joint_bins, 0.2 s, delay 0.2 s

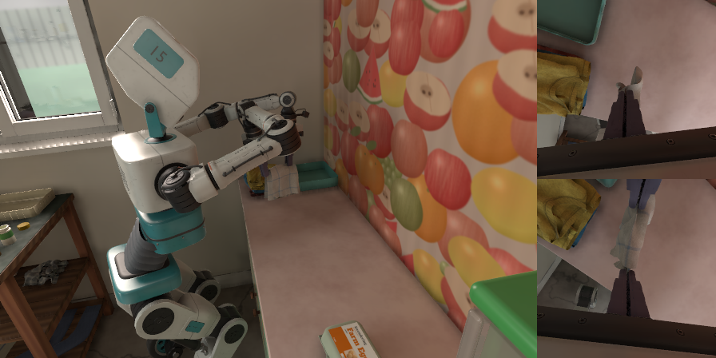R joints 108 15 -89 98 -81 94 77, 431 -17 195, 15 -5 -99, 10 -99 6, 2. L joints 103 -4 -91 37 106 -101 -132, 556 -4 199, -10 -7 -99, 9 -99 7, 2. Torso joints 229. Base. Camera -131 -1003 701, 46 78 -43, 84 -53 -8

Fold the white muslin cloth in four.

128 127 125 126 120 127 109 9 128 137 128 139 126 138 144 0 130 128 128 128
